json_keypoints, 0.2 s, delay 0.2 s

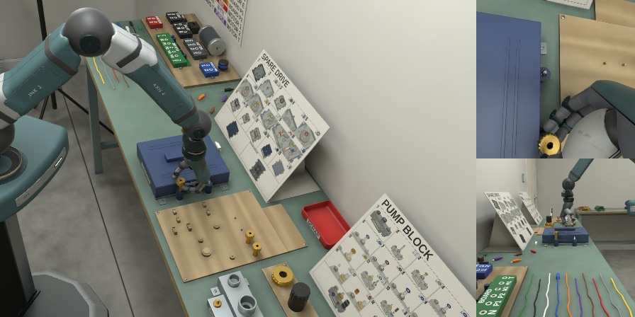R 434 270 64, -60 0 -80, 80 0 -60, 25, tips 15 25 124, 24 68 126, 6 63 123. Base. Camera 782 -706 1109, -15 73 -67, 94 31 12
{"arm": {"points": [506.5, 270.6, 159.4, 416.0, 270.2, 77.5, 452.2, 270.3, 50.0], "thumb": [15.1, 25.0, 124.4], "index": [23.9, 67.9, 125.7], "middle": [6.4, 63.1, 123.0]}, "base": [0.0, 0.0, 0.000]}

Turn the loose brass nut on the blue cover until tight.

{"arm": {"points": [505.1, 271.2, 159.0, 418.8, 271.0, 73.9, 446.5, 271.0, 52.8], "thumb": [15.1, 34.1, 124.4], "index": [23.8, 61.9, 125.7], "middle": [6.4, 62.2, 125.4]}, "base": [0.2, 0.0, 0.000]}
